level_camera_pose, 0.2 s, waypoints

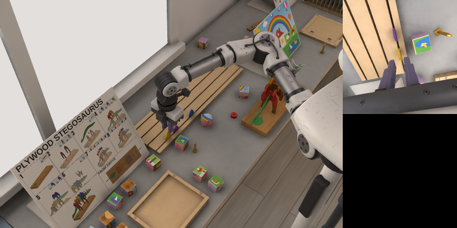R -24 1147 934, 0 100 0, 78 0 -62, 18. Base. Camera 1232, -1 75 66, 100 1 0
R494787484500600500578500438018 B500500500

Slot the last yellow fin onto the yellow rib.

R494792484499600500578501438018
